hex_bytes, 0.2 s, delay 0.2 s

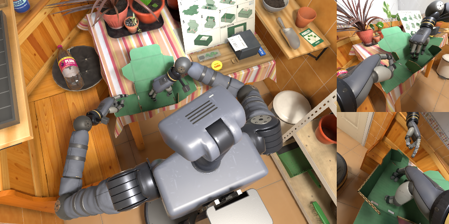R -35 1102 613, -1 100 1, -95 -1 -31, 53, tips 15 13 124, 23 81 126, 6 80 125, -10 40 66, -22 39 59. L -215 1074 531, 57 80 17, -8 26 -96, 0, tips 33 -78 94, 29 -110 122, 6 -40 64, -10 -38 59, -22 -37 55. Base. Camera 1880, 0 90 43, 100 0 0

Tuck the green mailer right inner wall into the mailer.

80080080080080080072580080080080C80A80080080080080080080080080080083075483884092E5BCFFF800800800800800800800800800800800800800800800800800800
